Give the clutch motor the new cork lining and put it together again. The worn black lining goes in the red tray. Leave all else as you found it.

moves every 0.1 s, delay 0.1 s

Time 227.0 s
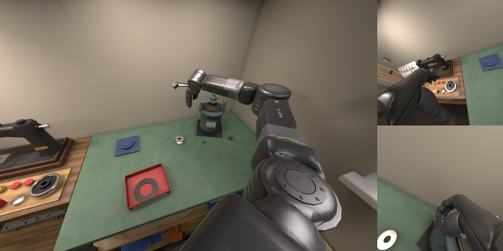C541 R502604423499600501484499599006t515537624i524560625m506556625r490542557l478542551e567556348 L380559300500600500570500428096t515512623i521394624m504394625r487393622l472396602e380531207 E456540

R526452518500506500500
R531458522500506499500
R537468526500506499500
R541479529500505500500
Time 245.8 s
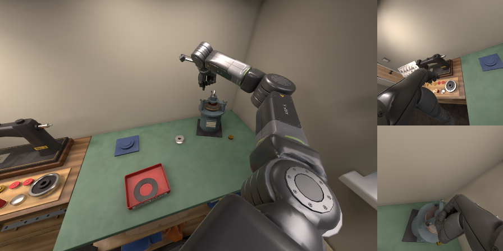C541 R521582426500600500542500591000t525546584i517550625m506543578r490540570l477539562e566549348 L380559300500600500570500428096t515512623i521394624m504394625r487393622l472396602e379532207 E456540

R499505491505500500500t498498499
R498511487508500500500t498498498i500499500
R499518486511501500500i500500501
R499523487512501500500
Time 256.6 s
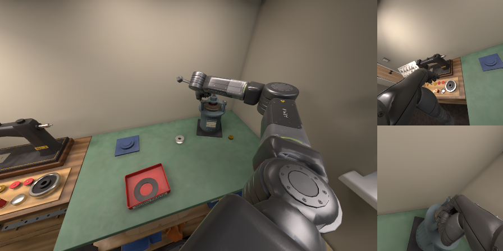C541 R517600426501597522543479588000t521544580i517548625m506544575r490540566l478538559e572555346 L380559300500600500570500428096t515512623i521394624m504394625r487393622l472396602e380532208 E456540

R504477497500502500500i498508502
R508473504500504500500i499505501
R514476513500507500500
R521484525500510500500i501494499
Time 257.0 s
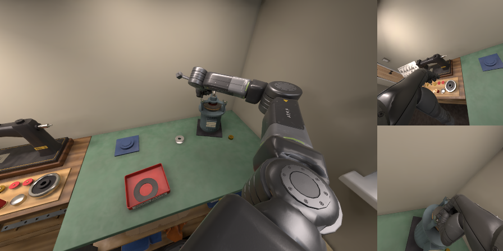C541 R518593424501597522545479587000t521544580i515560628m506544575r490540566l478538559e572553346 L380559300500600500570500428096t515512623i521394624m504394625r487393622l472396602e379531208 E456540

R528492534500512500500i501491498
R533499539501513500500
R534505538501513499500i501494498
R530509533501511499500i501495499
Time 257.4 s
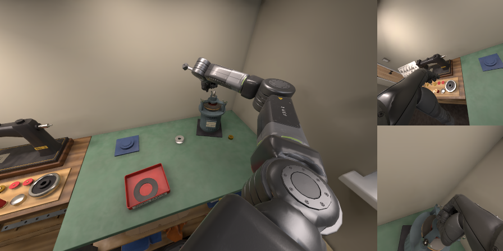C541 R528590437504598521557480579000t521544580i516553626m506544574r490540566l478538559e567553348 L380559300500600500570500428096t515512623i521394624m504394625r487393622l472396602e379532208 E456540

R521511523501508500500i501496499
R512513513501506500500i501496499
R505514505i500499500
R502514500
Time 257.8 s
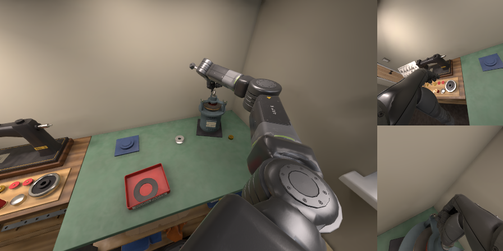C541 R538595447507598521567480572000t521544580i518548625m506544574r490540566l478538559e559554351 L380559300500600500570500428096t515512623i521394624m504394625r487393622l472396602e379532207 E456540

R500510501
R499505506
R498500510
R498498510
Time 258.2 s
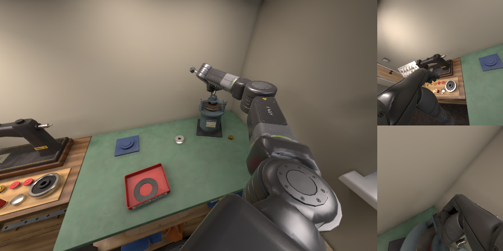C541 R538599449508597521567479571000t521544580i517547624m506544574r490540566l478538559e557556351 L380559300500600500570500428096t515512623i521394624m504394625r487393622l472396602e379532207 E456540

R500498510
R502498510
R504499508
R506499506i499504501
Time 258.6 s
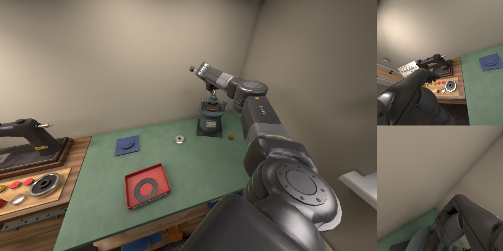C541 R538599453507597521567479571000t521544580i518545623m506544574r490540566l478538559e551556353 L380559300500600500570500428096t515512623i521394624m504394625r487393622l472396602e380532208 E456540

R508499503i499505502
R509498500
R509498497
R508498495i499506502
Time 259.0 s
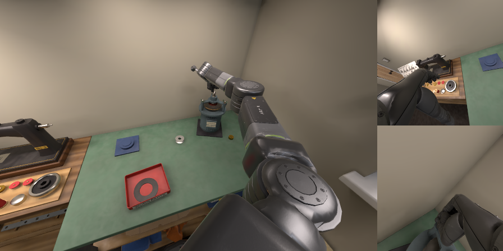C541 R540600455508597521567479571000t521544580i518545624m506544574r490540566l478538559e549556353 L380559300500600500570500428096t515512623i521394624m504394625r487393622l472396602e380531207 E456540

R508498492
R507498489i499506502
R507499487
R504498487
